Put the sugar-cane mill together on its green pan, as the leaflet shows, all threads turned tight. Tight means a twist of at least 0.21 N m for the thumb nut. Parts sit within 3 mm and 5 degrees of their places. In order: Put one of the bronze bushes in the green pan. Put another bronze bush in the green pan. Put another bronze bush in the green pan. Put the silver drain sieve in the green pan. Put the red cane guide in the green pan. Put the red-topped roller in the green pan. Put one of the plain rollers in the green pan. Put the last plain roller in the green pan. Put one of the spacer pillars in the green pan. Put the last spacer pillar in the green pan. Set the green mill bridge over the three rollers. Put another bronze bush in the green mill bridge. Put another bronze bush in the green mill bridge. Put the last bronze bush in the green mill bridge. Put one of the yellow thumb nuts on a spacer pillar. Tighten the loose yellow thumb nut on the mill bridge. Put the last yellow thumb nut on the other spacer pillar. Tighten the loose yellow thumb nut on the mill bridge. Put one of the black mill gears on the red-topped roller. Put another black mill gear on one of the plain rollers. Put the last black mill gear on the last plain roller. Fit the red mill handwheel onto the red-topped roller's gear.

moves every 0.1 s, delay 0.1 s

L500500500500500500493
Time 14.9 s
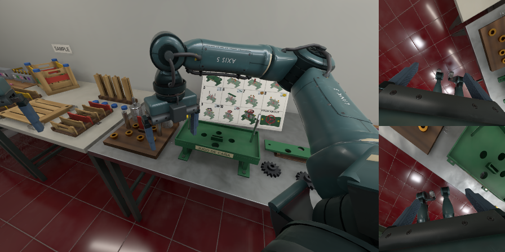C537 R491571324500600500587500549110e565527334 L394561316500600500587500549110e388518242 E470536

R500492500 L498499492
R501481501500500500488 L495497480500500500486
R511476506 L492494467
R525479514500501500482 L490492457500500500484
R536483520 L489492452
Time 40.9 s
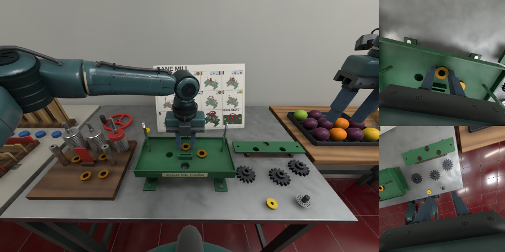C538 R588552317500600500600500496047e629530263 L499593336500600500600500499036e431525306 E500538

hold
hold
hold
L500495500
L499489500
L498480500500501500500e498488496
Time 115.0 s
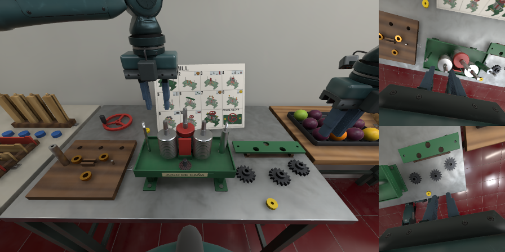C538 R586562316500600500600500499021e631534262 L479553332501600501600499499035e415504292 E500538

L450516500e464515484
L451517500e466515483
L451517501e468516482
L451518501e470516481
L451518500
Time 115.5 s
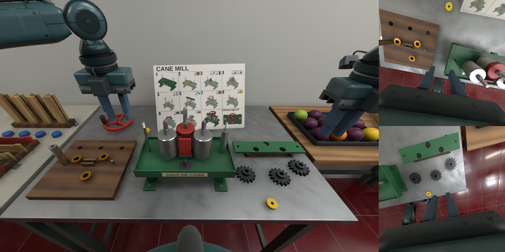C538 R586562316500600500600500499021e631534262 L450563332501600500600499499035e392514280 E500538

L452518500
L451518500500500501503
L451518500
L451518500
L451518501e485513480
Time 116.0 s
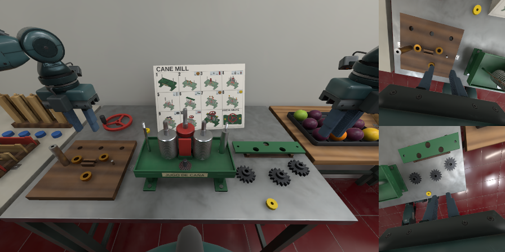C538 R586562316500600500600500499021e631534262 L426572332500600500600500499038e381523271 E500538

L451518501e488511482
L452518500
L453518500
L462514500
L474509500
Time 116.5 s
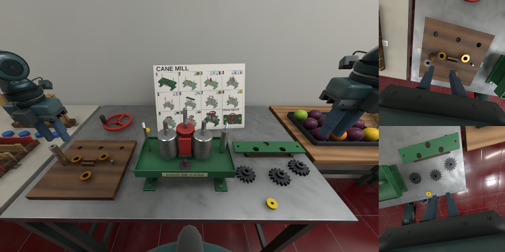C538 R586562316500600500600500499021e631534262 L399582332500600500600500499038e374530261 E500538

L485505500
L492503501
hold
hold
hold
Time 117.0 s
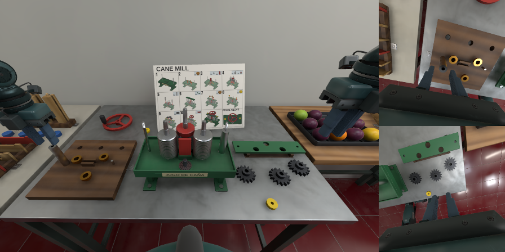C538 R586562316500600500600500499021e631534262 L391585333500600500600500499038e373532259 E500538

hold
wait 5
L501508500
L502517500
L501521500
L500519501
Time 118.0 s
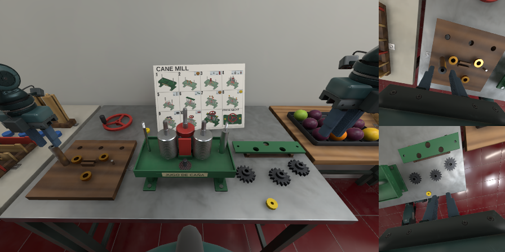C538 R586562316500600500600500499021e631534262 L392589333500600500600500499038e373534259 E500538

L501515501
L501510500
L501506500
L500504500
hold
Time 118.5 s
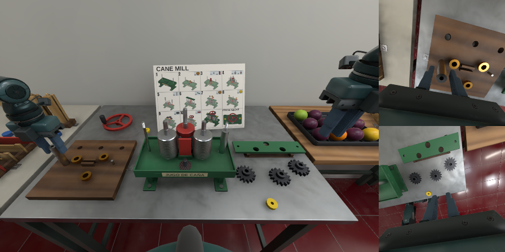C538 R586562316500600500600500499021e631534262 L392595333500600500600500499038e373535260 E500538

hold
L500499500500499500462
Le501495501
L500500500
hold
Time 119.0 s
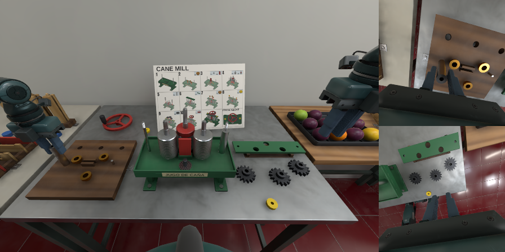C538 R586562316500600500600500499021e631534262 L392595333500600500600500500022e373534260 E500538

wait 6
L499501500
hold
hold
L500488500
L500475500
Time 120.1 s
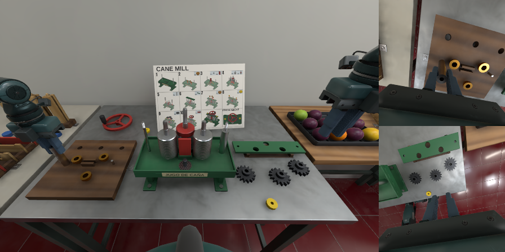C538 R586562316500600500600500499021e631534262 L392595333500600500600500500022e373534260 E500538

L504470500
L510472500
L524474500
L537474500
L543474500
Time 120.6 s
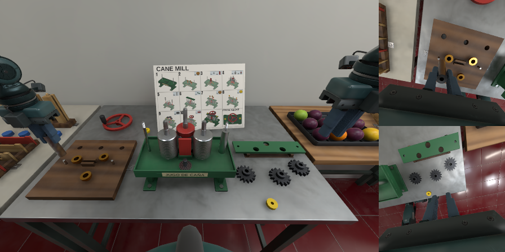C538 R586562316500600500600500499021e631534262 L399580333500600500600500500022e375529262 E500538

L544474500e512482516
L544475500e513480515
L544475500e515481517
L543475500e517482518
L543475500e519482518
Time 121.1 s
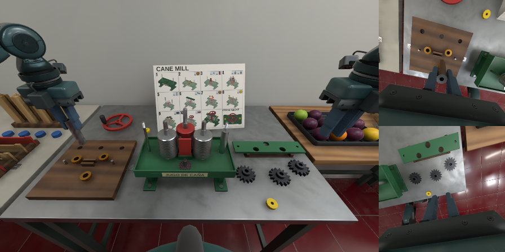C538 R586562316500600500600500499021e631534262 L423567333499600500600501500022e382520271 E500538

L543475500e521481518
L544474500500501499500e523481518
L543475499e525481517
L543475499e527481516
L544475500e529481516
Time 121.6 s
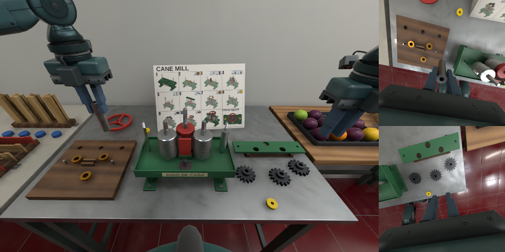C538 R586562316500600500600500499021e631534262 L444554332500600500600500499022e392511279 E500538

L542478500e530483515
L534487500e524488511
L524496500
L512502500
L504505500
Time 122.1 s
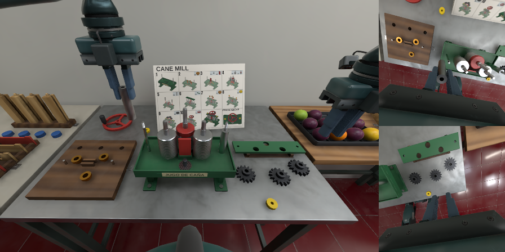C538 R586562316500600500600500499021e631534262 L465545332500600500600500499022e406504286 E500538

hold
hold
hold
hold
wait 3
L509502500
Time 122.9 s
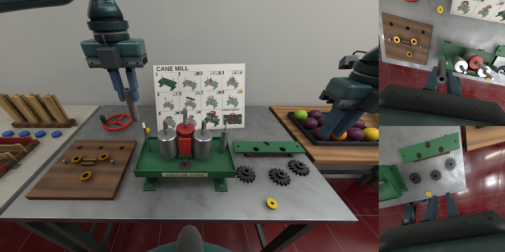C538 R586562316500600500600500499021e631534262 L465547332500600500600500499022e406504286 E500538

L516505500
L513505500
L505505500
L500506500
L499506500
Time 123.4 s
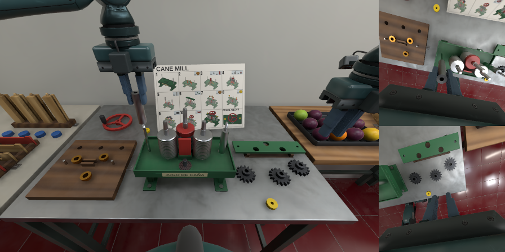C538 R586562316500600500600500499021e631534262 L470550332500600500600500499022e409504288 E500538

L500504500
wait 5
L500499500
hold
hold
hold
L500506500
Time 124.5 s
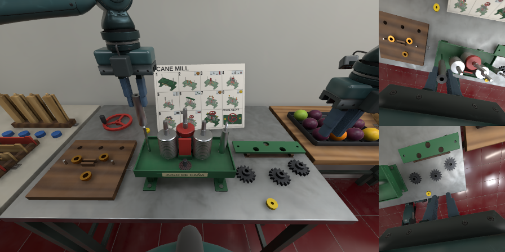C538 R586562316500600500600500499021e631534262 L469550332500600500600500499022e408505288 E500538

L500514500
L500521500
L500524500e497506502
L500526500e498506503
L500526500e498508504
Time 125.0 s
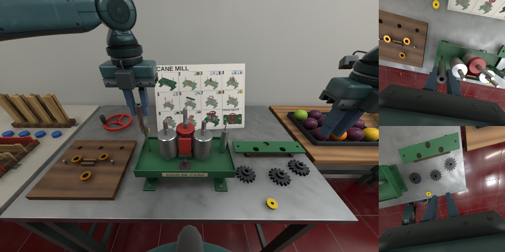C538 R586562316500600500600500499021e631534262 L470559332500600500600500499022e407508290 E500538

L500527499
L500527500
L500526500
L500524500
L500517500
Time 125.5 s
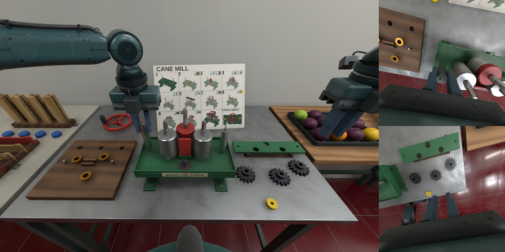C538 R586562316500600500600500499021e631534262 L470573332500600500600500499022e406513292 E500538

L500509500
hold
L500501500
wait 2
L500501500500500500510
hold
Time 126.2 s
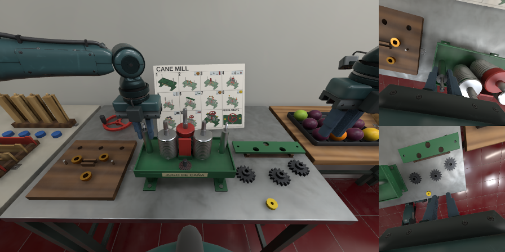C538 R586562316500600500600500499021e631534262 L470578332500600500600500499022e405515293 E500538

hold
hold
hold
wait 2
R499505504501504500503 L499485500
R499510508500509500509 L499470500e503486494
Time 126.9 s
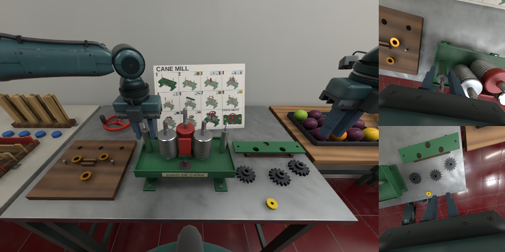C538 R586562317500600500600500498021e631534262 L470578332500600500600500499032e406515293 E500538

R498514511500514500500 L501464500e504483493
R498516514500517500505 L500466500
R498517515500519501500 L497471499
R497518515500519501506 L491479498
R497518515500518500500 L476489494
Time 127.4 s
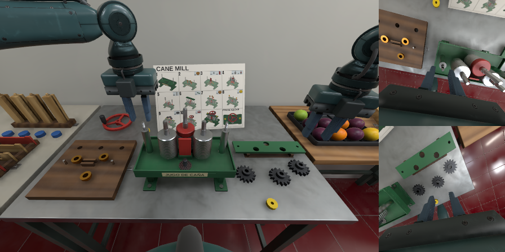C538 R585570323500600500595500469039e629535265 L469561332500600500600500499032e406509289 E500538

R497518515500518500505 L461497491
R497517515501518500500 L453502489e467508476
R498518515501519500505 L453503488e468509474
R498518515500519500500 L454502488e470512473
R497518515500518500505e495501510 L454502489e472514473
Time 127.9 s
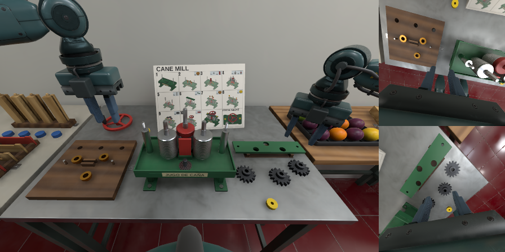C538 R583581332500600500576500436051e626538272 L444560326500600500600500499032e388513276 E500538

R498518515500518500500e495500509 L454502489e474515472
R498517514500518500506 L454502488
R498518514500518500500 L453502488499500501500
R497518515501518500505 L455501489
R497518515501518500500 L465501491
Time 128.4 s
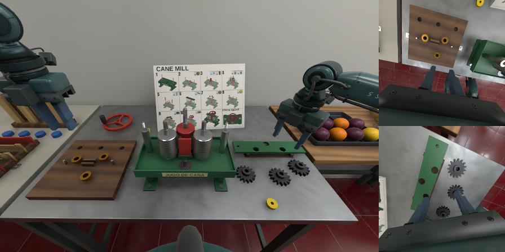C538 R582590340500600500553500415066e624539276 L421560320500600500600500499032e378521263 E500538

R498517515500518500505 L476501494
R498517515500519500500 L486501497
R498518515500519500506 L492501498
R498518515500518500500 L497500499
R498518515501517500500
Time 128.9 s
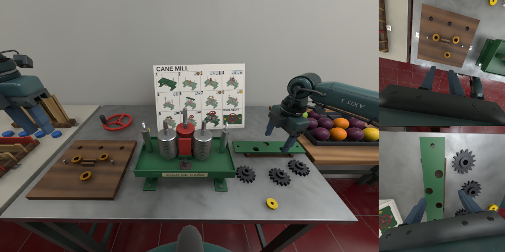C538 R581601349500600500517500401078e618543283 L411561318500600500600500499032e373526256 E500538

R498514511501514500500
R498509508500510500503 L500500500
R499505505500506500500
R500503502500503500500
R500501501
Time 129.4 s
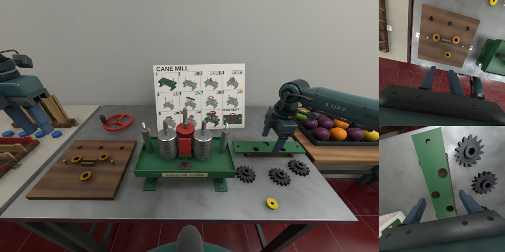C538 R580606352500600500500500400081e616545286 L411561318500600500600500499032e373526256 E500538

hold
R500500500
hold
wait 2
R500510500
R501519501
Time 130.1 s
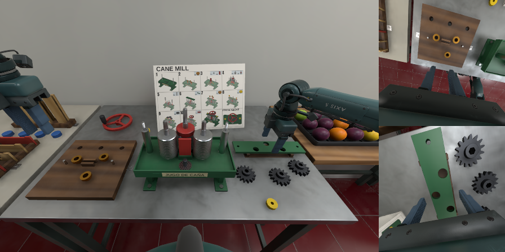C538 R580607353500600500500500400081e616545286 L411561318500600500600500499032e373526256 E500538

R501517501
R500508500
R500503500
hold
hold
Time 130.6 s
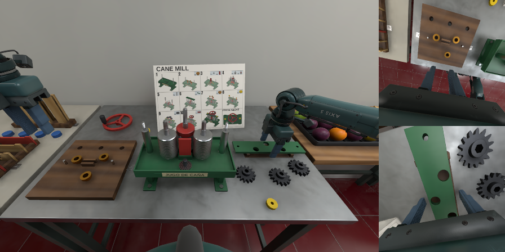C538 R580612353500600500500500400081e615547287 L411561318500600500600500499032e373526256 E500538

R500499500500501500460
R500499500500501500460
R500500500500500500460
R500500500500500500460
R500500500500500500460
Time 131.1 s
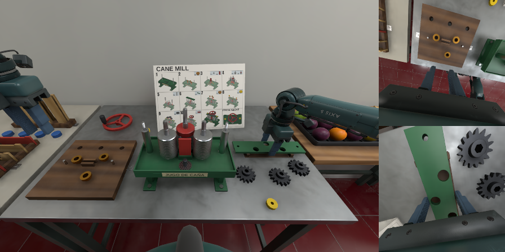C538 R580612353500600500499500400059e615547287 L411561318500600500600500499032e373526256 E500538

R500500500500500500490
R500500500500500500490
R500500500500500500490
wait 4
R498487499
R495472497
R490457495
R486450493e500479499
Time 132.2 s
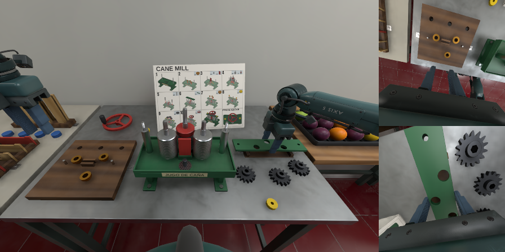C538 R579605352500600500499500400059e616544286 L411561318500600500600500499032e373526256 E500538

R483447492e498476500
R483448491
R483449491
R483449492
R481452491
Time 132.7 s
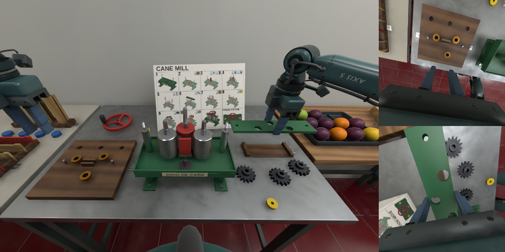C538 R571579348500600500499500400059e614534287 L411561318500600500600500499032e373526256 E500538

R478456489
R471463485
R464471482e487478504
R458478479e485475504
R455482478e483480506
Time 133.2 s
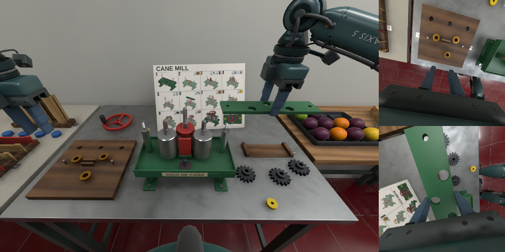C538 R557558341500600500499500400059e608523289 L411561318500600500600500499032e373526256 E500538

R454486477e480485509
R454490477e478487510
R453494476e476488510
R452497476
R452499477
